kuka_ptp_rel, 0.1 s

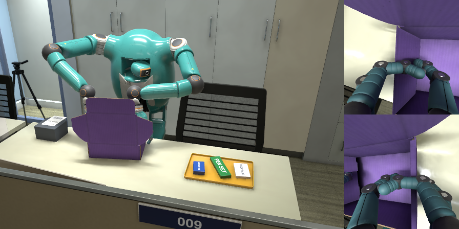R joints 100 51 -102 97 -108 39 -15, 550 -81 58, 32 27 -91, 10 -96 -25, 6, tips 0 -13 142, 12 -21 94, -12 41 145. L joints 76 40 -65 96 -130 93 -17, 533 123 59, 30 19 -93, 10 -98 -16, 23, tips 0 35 146, 12 22 96, -12 -33 147. Torso joints 451. Base. Camera 1747 441 762, -90 -13 -41, -15 99 2

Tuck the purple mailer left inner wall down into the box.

R: PTP_REL {A1 0.10, A2 -0.06, A3 0.04, A4 -0.04, A5 0.12, A6 0.11, A7 -0.04}
R: GRIP(8.7)
R: SET_index({index_x 0.0, index_y -0.8, index_z 3.4})
R: SET_middle({middle_x 0.0, middle_y -1.2, middle_z -0.7})
L: PTP_REL {A1 0.25, A2 -0.20, A3 -0.29, A4 -0.09, A5 -0.11, A6 0.61, A7 0.00}
L: GRIP(22.7)
L: SET_index({index_x 0.0, index_y -0.9, index_z 1.2})
